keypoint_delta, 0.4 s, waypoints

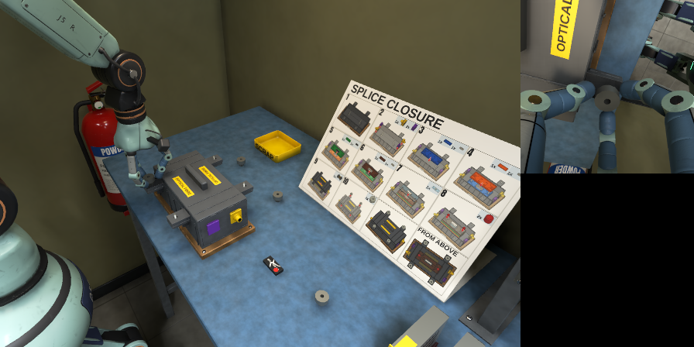R -271 469 625, 0 100 0, -92 0 -39, 30, tips 0 -23 147, 20 11 147, -20 11 146. Base. Camera 581, -1 60 80, 100 2 0

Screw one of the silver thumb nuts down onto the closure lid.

R500500500491500496510500504t500503499i496499500m506496500 B500500500
